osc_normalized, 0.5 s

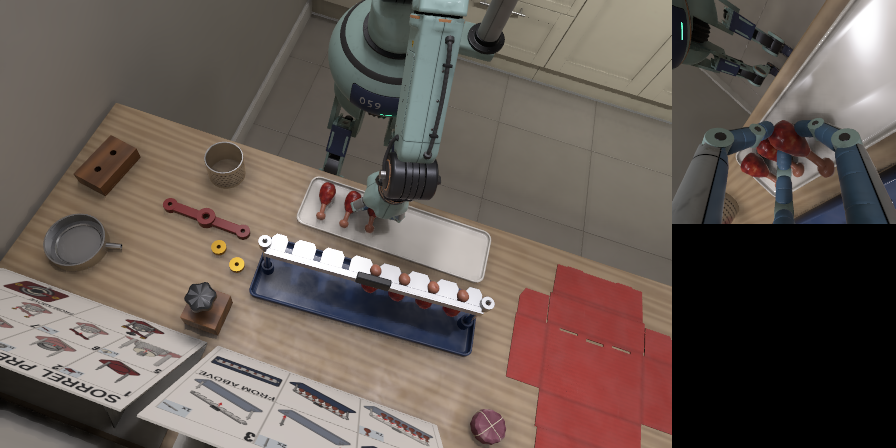R 393 62 49, -31 -13 -94, 95 5 -32, 29, tips 0 -21 146, 19 11 146, -20 12 145. Base. Camera 908 41 910, -46 -5 -89, -27 96 9

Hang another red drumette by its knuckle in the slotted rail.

[0.156, -0.026, 0.098, 0.146, -0.484, 0.038, 0.81, 0.000, 0.000, 0.000, -0.010, 0.001, -0.011, 0.006, -0.004, -0.005, 0.000, 0.000, 0.000]
